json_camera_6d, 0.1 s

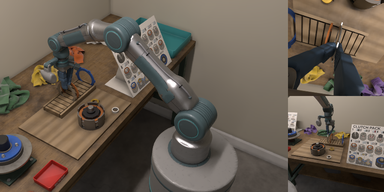R -383 -49 1556, -5 76 65, -50 54 -68, 2. Base. Camera 1108, 5 -76 -65
{"arm": {"position": [-0.383, -0.049, 1.556], "rotation": [0.864, 0.361, -0.352, -0.501, 0.539, -0.677], "gripper": 0.002}, "base": [0.000, 0.000, 0.000]}

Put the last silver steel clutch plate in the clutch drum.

{"arm": {"position": [-0.384, -0.052, 1.554], "rotation": [0.864, 0.360, -0.352, -0.501, 0.540, -0.676], "gripper": 0.000}, "base": [0.000, 0.000, 0.000]}
